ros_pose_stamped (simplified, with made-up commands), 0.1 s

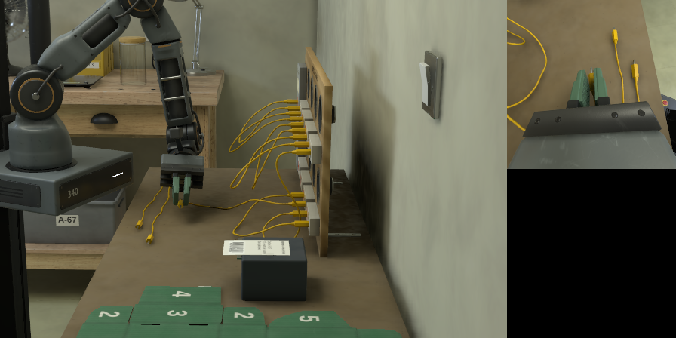R 398 43 60, 40 -77 -49, -87 -49 7, 11. Base. Camera 1283 -1488 568, -41 88 -25, 91 42 1
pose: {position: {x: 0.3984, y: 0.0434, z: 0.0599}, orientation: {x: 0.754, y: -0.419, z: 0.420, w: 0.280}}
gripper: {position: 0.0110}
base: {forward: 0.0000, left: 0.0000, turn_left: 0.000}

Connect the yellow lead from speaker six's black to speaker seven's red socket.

pose: {position: {x: 0.3986, y: 0.0683, z: 0.0752}, orientation: {x: 0.800, y: -0.281, z: 0.443, w: 0.290}}
gripper: {position: 0.0000}
base: {forward: 0.0001, left: 0.0000, turn_left: 0.000}
